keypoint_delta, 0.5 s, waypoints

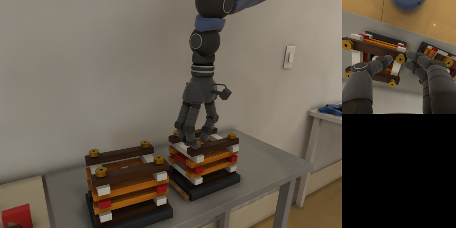R 83 273 628, -1 100 0, -72 -1 -69, 33, tips 0 -28 176, 15 27 178, -15 27 177. Base. Camera 456, 1 31 95, 100 -2 0

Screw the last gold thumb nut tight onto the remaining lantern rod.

R498500500456499512545500490t500500500i500500500m500501500 B500500500
